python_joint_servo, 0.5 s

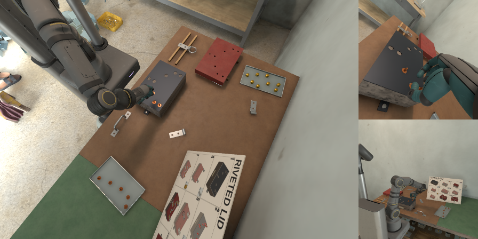R joints 17 8 -7 114 47 75 -116, 396 -14 113, -2 14 -99, 31 94 13, 6, tips 15 26 90, 15 53 92, 5 36 62. Torso joints 503. Base. Camera 675 -208 702, -19 29 -94, 85 52 -1
arm.servo_j([0.303, 0.134, -0.130, 1.994, 0.816, 1.310, -2.017])
arm.gripper.move(0.006)
arm.move_thumb(0.015, 0.026, 0.090)
arm.move_index(0.015, 0.053, 0.092)
arm.move_middle(0.005, 0.036, 0.062)
torso.move(0.503)
base.move(0.000, 0.000, 0.000)

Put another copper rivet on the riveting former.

arm.servo_j([0.491, 0.213, -0.312, 1.838, 0.904, 1.276, -1.741])
arm.move_index(0.014, 0.053, 0.092)
